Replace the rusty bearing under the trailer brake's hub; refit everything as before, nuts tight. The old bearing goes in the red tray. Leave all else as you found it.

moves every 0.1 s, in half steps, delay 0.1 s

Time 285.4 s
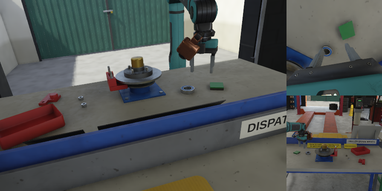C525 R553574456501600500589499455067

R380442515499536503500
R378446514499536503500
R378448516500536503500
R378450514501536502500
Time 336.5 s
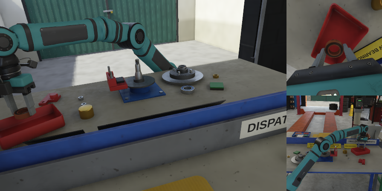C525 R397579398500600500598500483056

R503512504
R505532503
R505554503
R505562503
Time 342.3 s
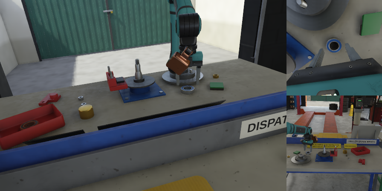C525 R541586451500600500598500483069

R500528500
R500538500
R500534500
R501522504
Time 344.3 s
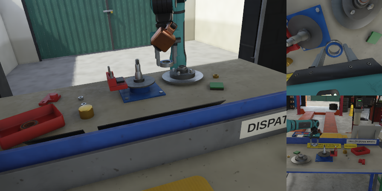C525 R515561457500600500595500532057

R392434525500440500500
R390448527502438501500
R394464527502440501500
R419490520501454503500
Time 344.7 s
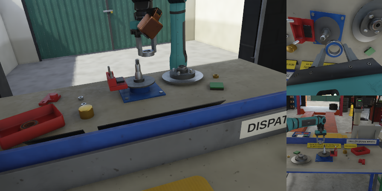C525 R499552460501600500580499560057

R450512513499470502500
R479518508
hold
hold
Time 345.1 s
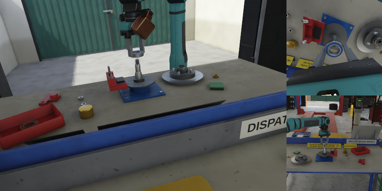C525 R490554462500600500568500573057

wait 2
R500512503
R500528503
R500550503
R501562501
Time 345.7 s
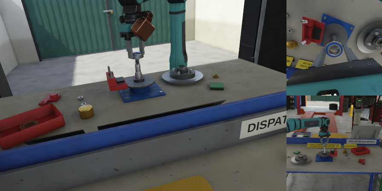C525 R490556462500600500568500573057

R503568503
R503566503
R500552503
R500540503
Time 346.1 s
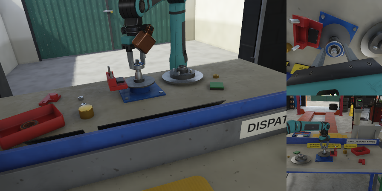C525 R490568462500600500568500573057

R500530503
R501528501
R500528503
R500530503
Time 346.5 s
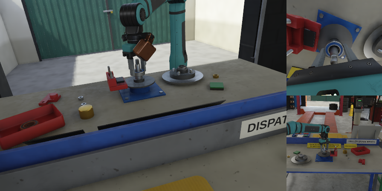C525 R490574462500600499568500573057

R500530503
R501528504
R501520504
hold
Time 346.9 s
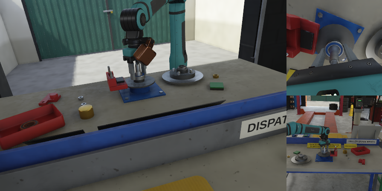C525 R490578462500600499568500573057

hold
R500510503
R500502503503498500512
R500500503
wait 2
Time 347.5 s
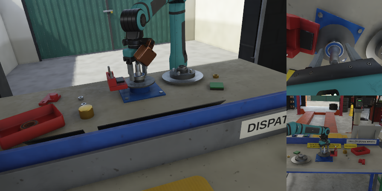C525 R490579462500600500567500574069

R501492504
R503480503
R503464503
R503442503
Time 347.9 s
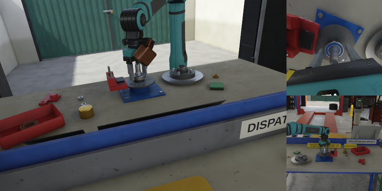C525 R490578462500600501567499574069

R500428503
R500420503
R500420503
R501420501
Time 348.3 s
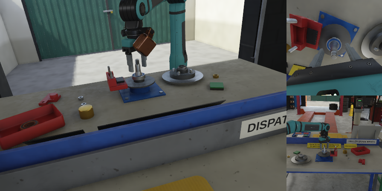C525 R490567462500600500567500574069

R504422504
R526436517500488500500
R551458532500472500500
R579486547497456500500
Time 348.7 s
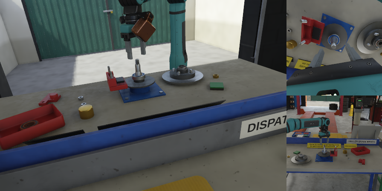C525 R491554463500600501566500575069

R596510556499448498500
R602530561500444500500
R605538562500442500500
R603544560500444500500
